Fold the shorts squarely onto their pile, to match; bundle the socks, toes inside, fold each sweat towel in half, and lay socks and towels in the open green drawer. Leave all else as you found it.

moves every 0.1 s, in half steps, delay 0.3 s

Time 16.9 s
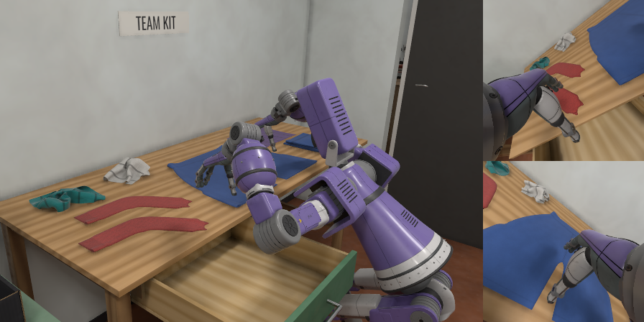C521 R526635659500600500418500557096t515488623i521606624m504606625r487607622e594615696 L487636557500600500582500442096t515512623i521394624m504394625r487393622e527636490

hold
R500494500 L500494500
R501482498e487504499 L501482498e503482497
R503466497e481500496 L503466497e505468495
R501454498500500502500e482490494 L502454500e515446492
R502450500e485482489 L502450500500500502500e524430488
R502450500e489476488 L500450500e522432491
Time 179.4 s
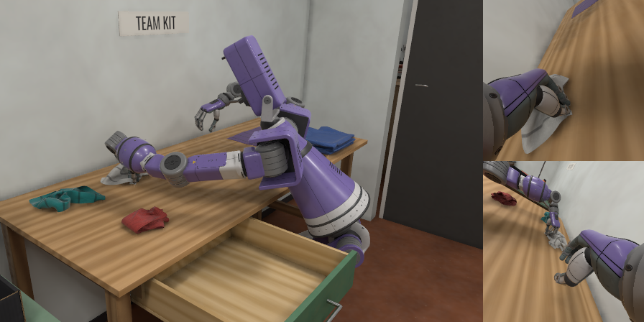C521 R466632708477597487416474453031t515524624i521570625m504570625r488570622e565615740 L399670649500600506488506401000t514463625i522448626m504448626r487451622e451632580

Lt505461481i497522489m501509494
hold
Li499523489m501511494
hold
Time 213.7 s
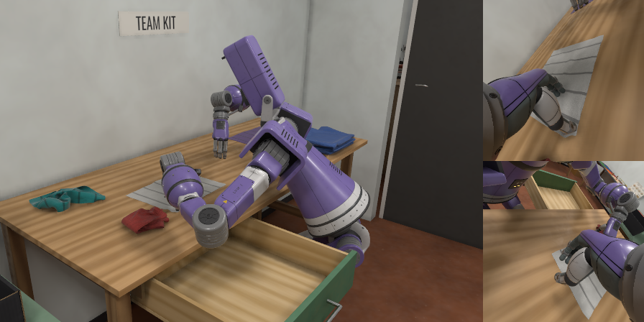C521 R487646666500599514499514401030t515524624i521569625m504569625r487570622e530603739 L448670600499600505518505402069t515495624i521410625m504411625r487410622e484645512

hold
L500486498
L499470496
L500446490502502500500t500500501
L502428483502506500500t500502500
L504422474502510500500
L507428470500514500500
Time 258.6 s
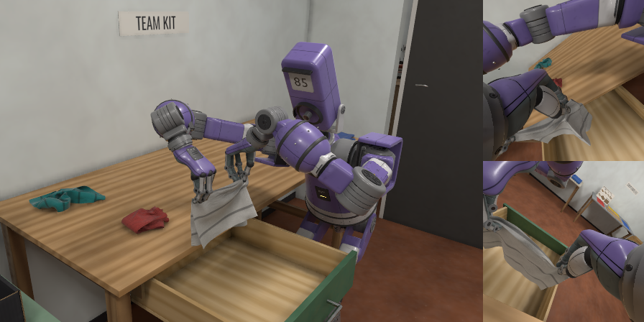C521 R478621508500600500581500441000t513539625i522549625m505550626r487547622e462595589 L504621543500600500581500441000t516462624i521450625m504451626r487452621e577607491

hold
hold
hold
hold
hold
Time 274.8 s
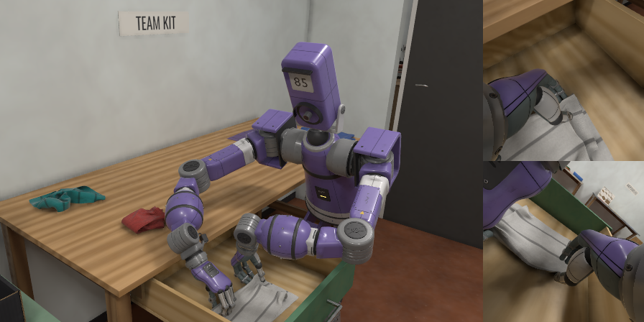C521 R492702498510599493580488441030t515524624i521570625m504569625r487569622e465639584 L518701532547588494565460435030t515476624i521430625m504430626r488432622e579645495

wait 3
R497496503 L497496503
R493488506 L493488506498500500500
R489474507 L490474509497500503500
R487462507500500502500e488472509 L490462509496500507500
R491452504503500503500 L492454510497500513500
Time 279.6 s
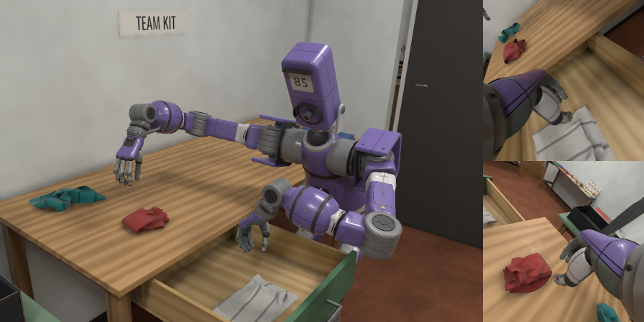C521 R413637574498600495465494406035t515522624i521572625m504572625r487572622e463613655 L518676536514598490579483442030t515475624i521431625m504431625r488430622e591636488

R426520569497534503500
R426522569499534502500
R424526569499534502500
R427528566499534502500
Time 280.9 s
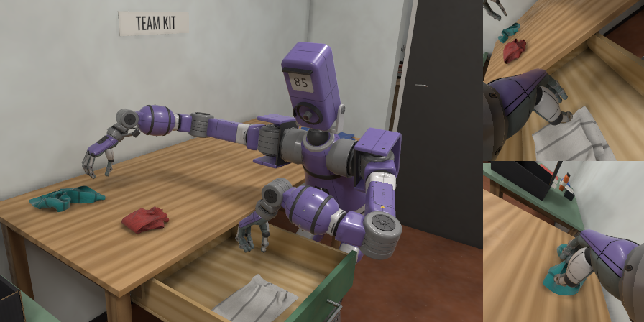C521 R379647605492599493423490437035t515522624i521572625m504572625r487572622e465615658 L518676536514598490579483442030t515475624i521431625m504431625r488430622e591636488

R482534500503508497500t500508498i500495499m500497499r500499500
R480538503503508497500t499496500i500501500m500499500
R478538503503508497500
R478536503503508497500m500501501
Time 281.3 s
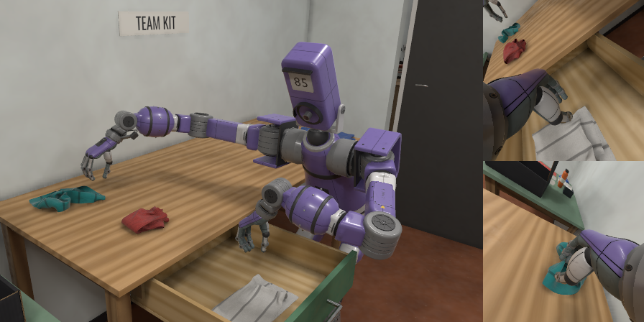C521 R376651606493600495420492440029t515527624i521570625m504571625r487571622e463615655 L518676536514598490579483442030t515475624i521431625m504431625r488430622e591636488

R480536501503508497500
R482530502503508497500
R488522501501506498500
R494510501
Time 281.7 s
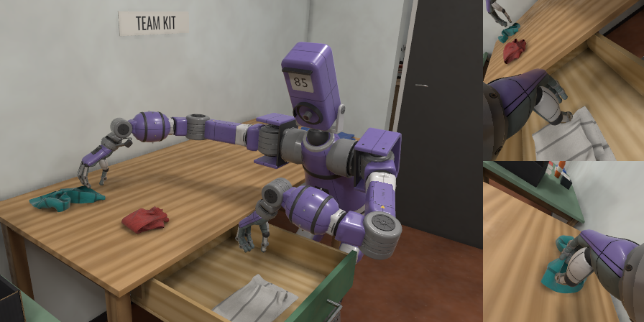C521 R372659606496600498417495445032t514524624i521570625m504570625r487571622e461616650 L518676536514598490579483442030t515475624i521431625m504431625r488430622e591636488

hold
R498500500
hold
hold
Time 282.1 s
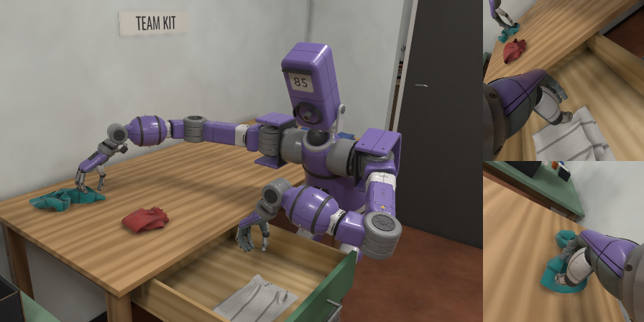C521 R370663606497600499415497448032t514523624i521570625m504571625r487571622e460616648 L518676536514598490579483442030t515475624i521431625m504431625r488430622e591636488

R500502500
R500512500
R500524500
R500530502
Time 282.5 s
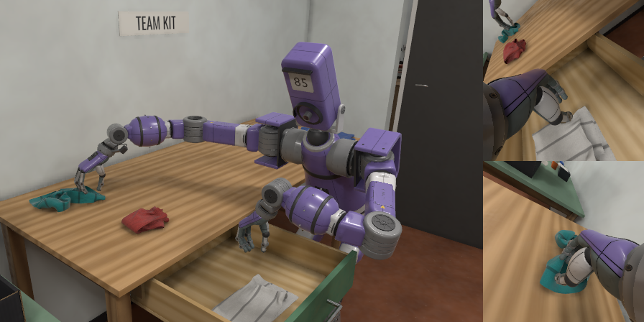C521 R370663606497600499415497448032t514523624i521570625m504571625r487571622e459616648 L518676536514598490579483442030t515475624i521431625m504431625r488430622e591636488

R500528502
R500522502
R500512500
R500508498
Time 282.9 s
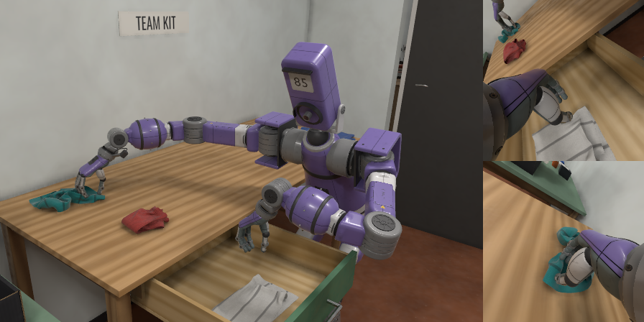C521 R370669607497600499415497448032t514523624i521570625m504571625r487571622e459617648 L518676536514598490579483442030t515475624i521431625m504431625r488430622e591636488

R500506498
R500506500
R500506500t501500501
Ri499500500
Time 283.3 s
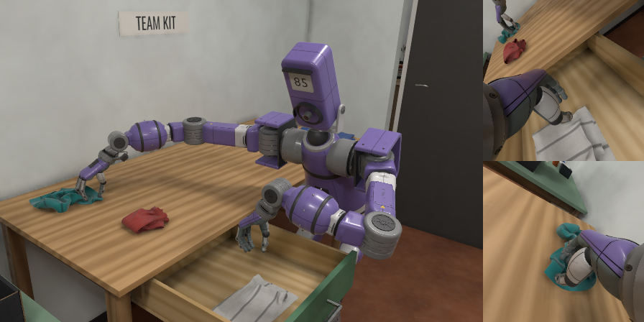C521 R369670606497600499415497448032t514523624i521570625m504571625r487571622e459618648 L518676536514598490579483442030t515475624i521431625m504431625r488430622e591636488

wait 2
Rt501503500i500498500m500497500r500497500
Rt501505500i501496500m500495500r500495500
Rt501506500i501495500m500495500r500495500
Ri500495500m500495500r500495500
Rt500506500i500495500m500495500r500495500
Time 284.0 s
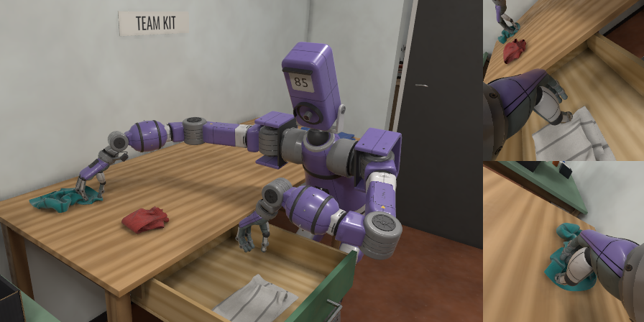C521 R370670607497600499415497448030t514524625i520569625m504569625r487569622e459618647 L518676536514598490579483442030t515475624i521431625m504431625r488430622e591636488

Ri500495500m500495500r500495500
Rt500505500i500495500m500495500r500495500
Rt501506500i500495500m500495500r500495500
R500506500t501506500i500495500m500495500r500494500
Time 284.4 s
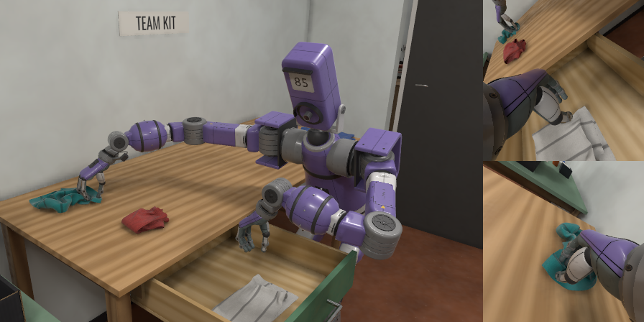C521 R370670607497600499415497448019t515529625i521563625m504563625r487563622e459618647 L518676536514598490579483442030t515475624i521431625m504431625r488430622e591636488

Rt501507500i500494500m500494500r500494500
Rt500507500i500494500m500494500r500494500
Rt500507499i500494499m500494499r500494500
Rt500508499i500493499m500494499r500494500
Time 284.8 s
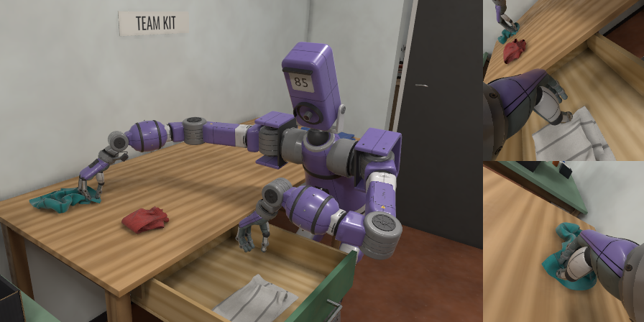C521 R370670607497600499415497448008t515534625i521558626m504557626r487556622e459618648 L518676536514598490579483442030t515475624i521431625m504431625r488430622e591636488

Rt501504499i500494499m500494499
Ri500494499
Rt502517494i499492497m501495497
Rt503530488i498486494m501492495
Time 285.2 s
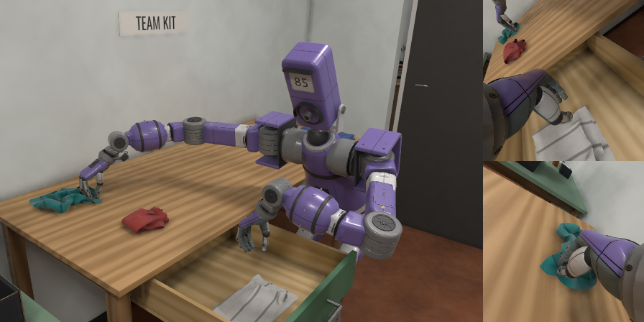C521 R370670606497600498415497448000t514537626i522552626m504552626r487549622e459618648 L518676536514598490579483442030t515475624i521431625m504431625r488430622e591636488

Rt505541480i497481490m501488493
hold
hold
Rt505537481
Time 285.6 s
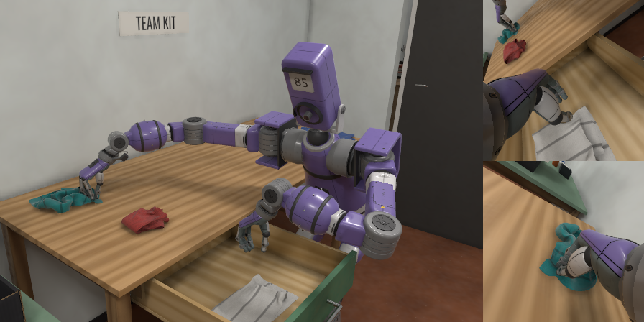C521 R370670606497600498415497448000t514538625i522549625m504550626r487547622e459618648 L518676536514598490579483442030t515475624i521431625m504431625r488430622e591636488

hold
Ri497479490
hold
hold
R498506500
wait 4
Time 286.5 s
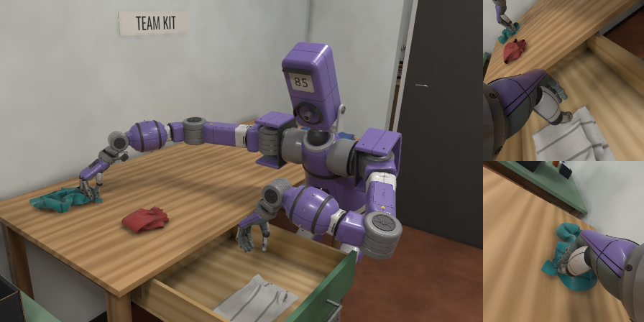C521 R370670606497600498415497448000t514541625i521551626m504550626r487547622e459618648 L518676536514598490579483442030t515475624i521431625m504431625r488430622e591636488

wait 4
R500494500500498500500
R504486501
R506470501500496500500
R510456500500494500500
R510450500500494500500
R510450500500496498500
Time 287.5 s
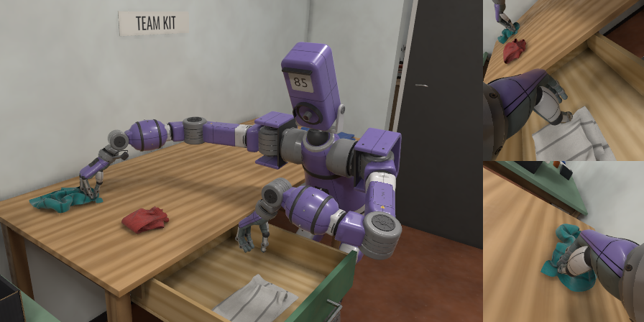C521 R370667607497600498416497446000t514541625i521551626m504550626r487547622e460617649 L518676536514598490579483442030t515475624i521431625m504431625r488430622e591636488

R510452500500496498500
R510454498500494500500
R508460500
R506472501500496500500
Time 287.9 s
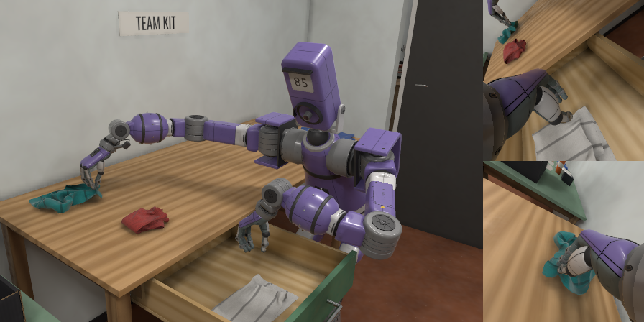C521 R373656606498600498418497443000t514541625i521551626m504550626r487547622e461615650 L518676536514598490579483442030t515475624i521431625m504431625r488430622e591636488

R504486499
hold
hold
hold
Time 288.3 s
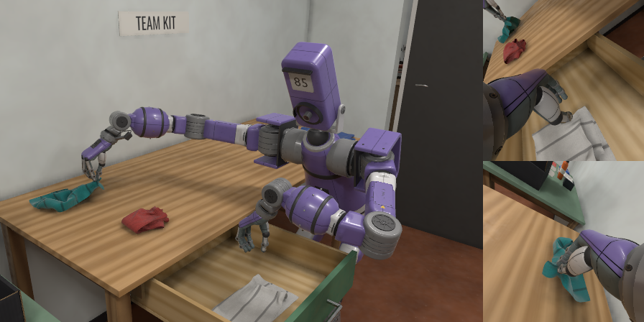C521 R374651606497600498419497441000t514541625i521551626m504550626r487547622e461614651 L518676536514598490579483442030t515475624i521431625m504431625r488430622e591636488

R500498502
R507482504499500502500 L502496500
R516460507497498505500 L503490497
R529434510494496508500 L504484493500500502500
R538416512492494508500 L506482490
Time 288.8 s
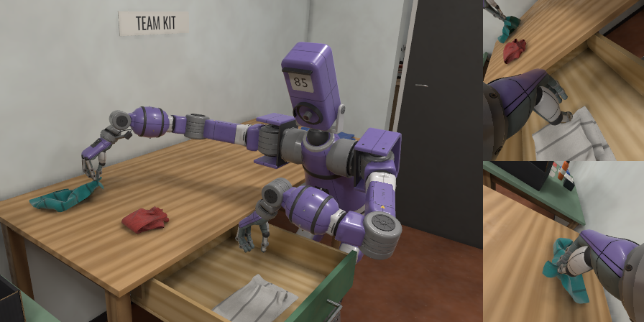C521 R374649607497600498419496441000t514541625i521551626m504550626r487547622e461614652 L518676536514598490579483442030t515475624i521431625m504431625r488430622e592636488

R543410510492494508500 L506480488502500501500
R545410508492494510500 L506480488
R546410506492494510500 L507480486502498501500
R548412503492494510500 L507480484
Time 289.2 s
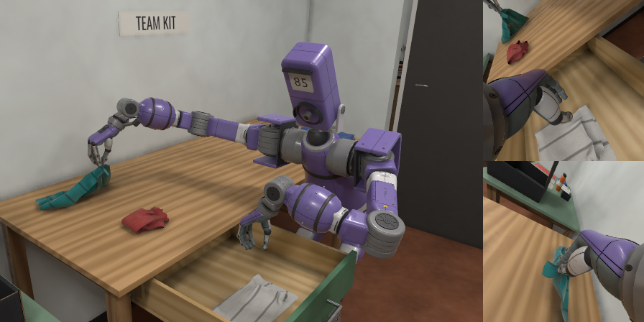C521 R383631609490599492422487438000t514541625i521551626m504550626r487547622e465613659 L519672534513599491579484441030t515475624i521431625m504431625r488430622e593634487

R549410499490494509500 L506480482500500502500
R549414497490494509500 L506480482500500502500
R548412495490490509500 L506480480506494501500
R548412493492488508500 L505480478511486502500
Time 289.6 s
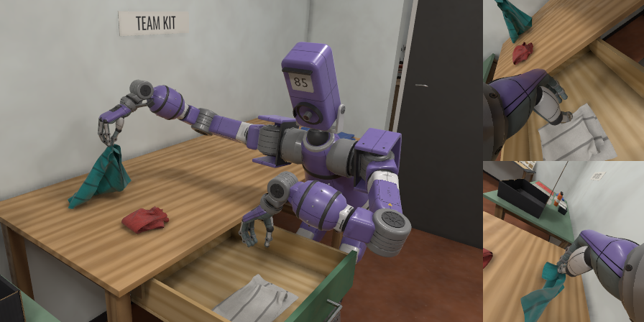C521 R391614609484598486426478436000t514541625i521551626m504550626r487547622e469613664 L520668531512599491580485442030t515475624i521431625m504431625r488430622e596632486

R549412489492486508500 L504480474515482501500
R548412487492484508500 L504480472515482501500
R550414486491484506500 L504480472515482501500
R550416484491484506500 L504482472515482501500
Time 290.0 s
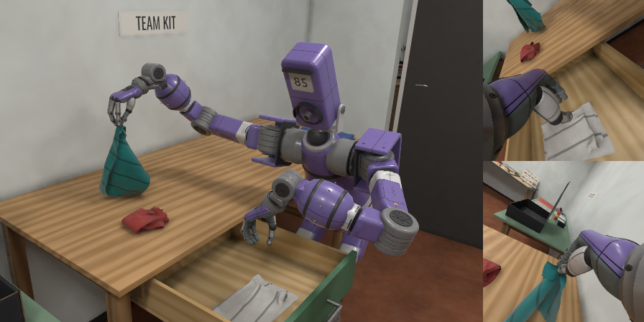C521 R402593607478595477434468432000t514541625i521551626m504550626r487547622e468611663 L521663526511599501585491449030t515475624i521431625m504431625r488430622e601632485

R553420480491484506500 L505482468516480500500
R558424474492484508500 L504482466516480500500
R567438468490482509500 L504482464518478500500
R571454461488478509500 L504482464520476499500
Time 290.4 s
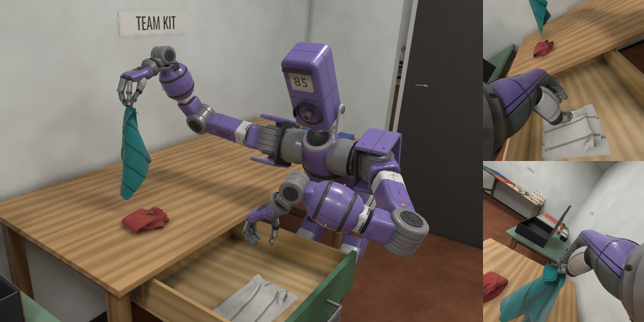C521 R412578604477592469443462428000t514541625i521551626m504550626r487547622e464607656 L522660521510599512591496459030t515475624i521431625m504431625r488430622e607632485

R566474458491472506500 L505484470518480500500
R563490455496466501500 L504486472515484501500
R563500453500462498500 L504490474512486499500
R563502453500462500500 L503490477512488497500
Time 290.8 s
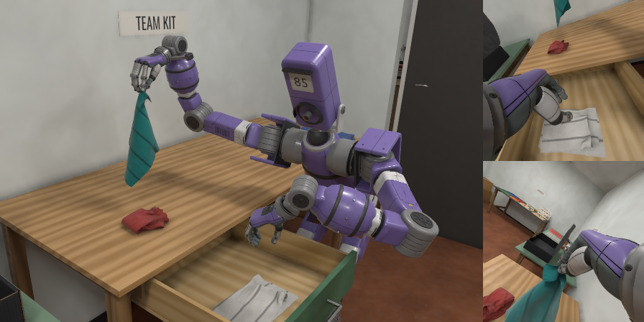C521 R426567596477588459457453423000t514541625i521551626m504550626r487547622e463605653 L523656515507596526596500473030t515475624i521431625m504431625r488430622e612632485

R568500449500462500500e498494492 L503490477512488499500
R570500447500464500500e495494489 L503490479514488499500e516496500
R573500444500464498500e491496479 L505492478514488499500
R573500442500462498500e490496476 L503492479512488499500
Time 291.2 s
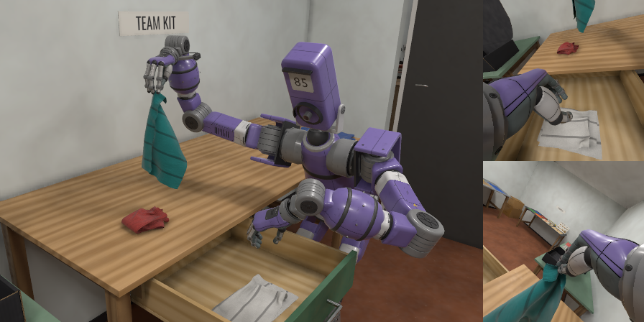C521 R440567585489588455479453414000t513541625i521550626m504550626r487547622e462604651 L523653510505593536598502483030t515475624i521431625m504431625r488430622e615632485

R573500444500462500500 L504494481512488499500
R575500444500462500500 L504492481512488499500
R575500444500464498500 L504494481514488499500
R575500442500464498500 L503494479514488499500
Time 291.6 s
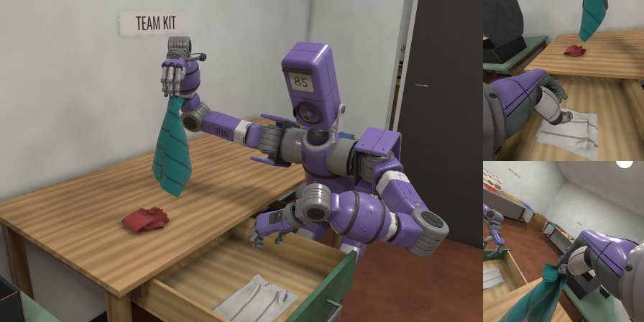C521 R458567572503589454506454412000t513541625i521550626m504551626r487547622e460603646 L524651505501589546600502493030t515475624i521431625m504431625r488430622e618632485

R573500442500462500500 L503496479512488497500
R573500444498462500500e490490447 L503494479512488497500
R570500447498464499500e492492446 L503496479512488499500
R570500447500464500500e494486438 L506494480515488501500
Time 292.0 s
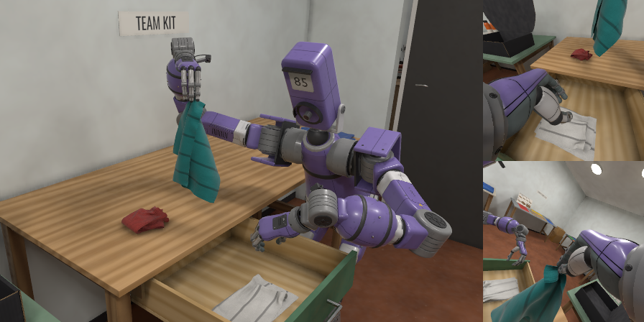C521 R473567561514589456526454415000t513541625i521550625m503551626r487547622e457601635 L525650502499585553600501501030t515475624i521431625m504431625r488430622e620632485

R567506445505466503500 L505496478516486500500
R567516443510468506500 L505498476516486500500
R563536444512472509500 L504498474517486502500
R559556445513474513500 L505498476519488504500
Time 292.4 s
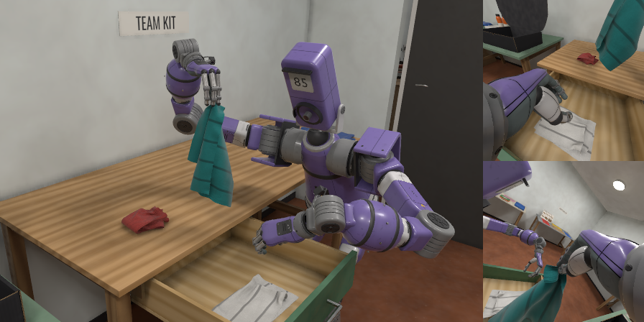C521 R488568550524589462548455425000t513541625i521550625m503551626r487547622e456599622 L526649498493578562600501510030t515475624i521431625m504431625r488430622e622633486

R554570449513476513500e502510448 L505498476519488504500
R548574452513480511500e503512452 L505500478517490502500
R537560463510484508500e504510462 L504498483513492501500
R527546473508488506500 L504500489509494502500
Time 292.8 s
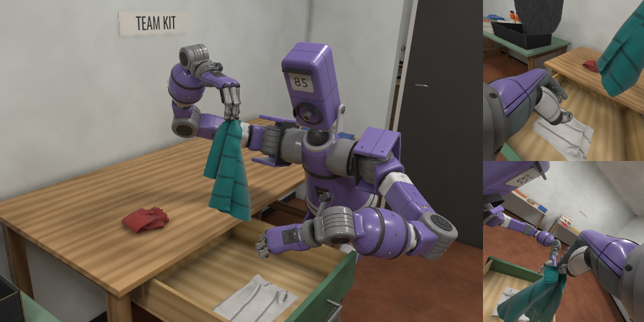C521 R500579539523594475565467432000t512541625i521550625m503551626r487547622e456598609 L526648493486569571598500519030t515475624i521431625m504431625r488430622e624635487

R513524487 L501500494504496501500
R505508495500498502500
R500500500
L500500502
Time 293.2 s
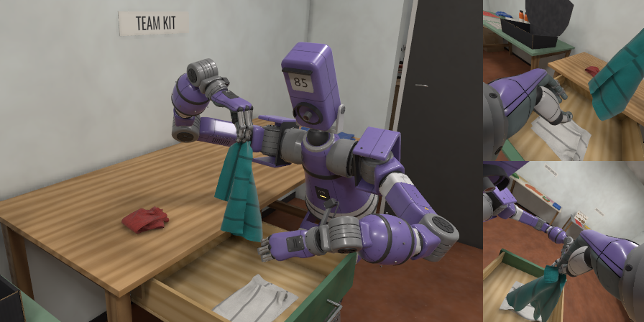C521 R506589533520597483572474436000t512541625i521550625m503552626r487547622e457600602 L527648490482564575597500524030t515475624i521431625m504431625r488430622e625636487

hold
hold
hold
hold
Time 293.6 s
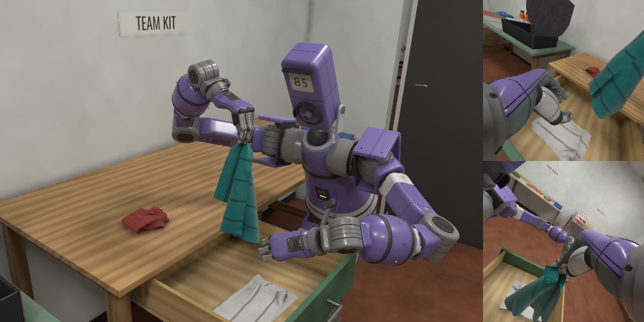C521 R506589533520597483573474436000t512541625i521550625m503552626r487547622e457600602 L527648490482564574597500524030t515475624i521431625m504431625r488430622e625636487

hold
hold
hold
hold
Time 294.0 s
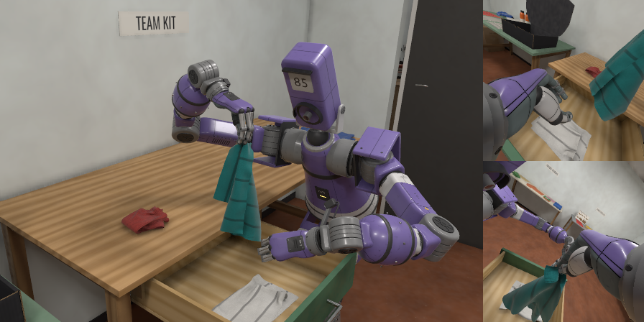C521 R506589533520597483572474436000t512541625i521550625m503552626r487547622e457600602 L527648490482564574597500524030t515475624i521431625m504431625r488430622e625636487

hold
hold
hold
hold
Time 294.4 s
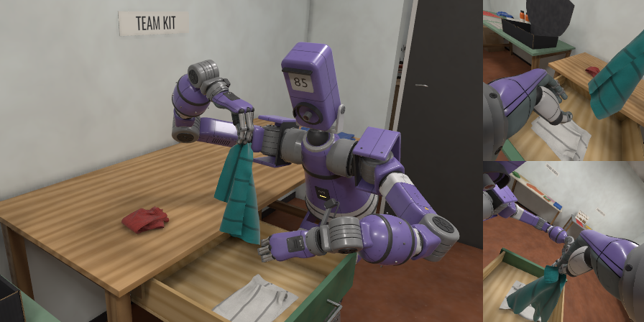C521 R506589533520597483572474436000t512541625i521550625m503552626r487547622e457600602 L527648490482564574597500524030t515475624i521431625m504431625r488430622e625636487

hold
hold
hold
hold
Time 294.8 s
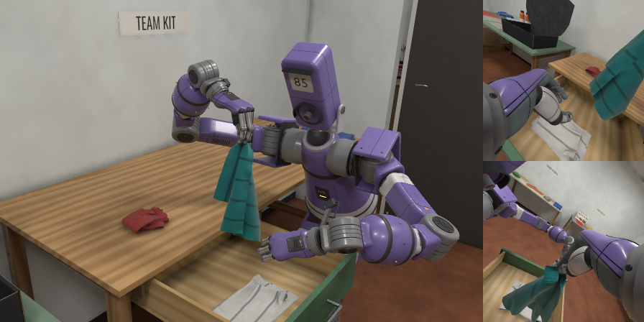C521 R506589533520597483572474436000t512541625i521550625m503552626r487547622e457600602 L527648490482564574597500524030t515475624i521431625m504431625r488430622e625636487

hold
hold
hold
hold
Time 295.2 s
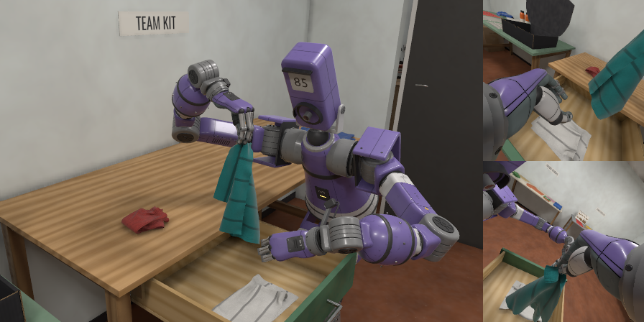C521 R506589533520597483572474436000t512541625i521550625m503552626r487547622e457600602 L527648490482564574597500524030t515475624i521431625m504431625r488430622e625636487

hold
hold
hold
hold
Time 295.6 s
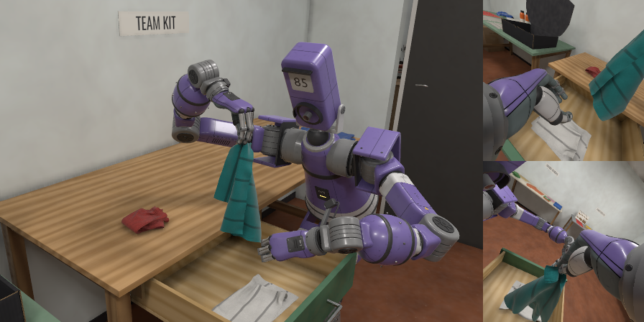C521 R506589533520597483572474436000t512541625i521550625m503552626r487547622e457600602 L527648490482564574597500524030t515475624i521431625m504431625r488430622e625636487

hold
hold
hold
hold
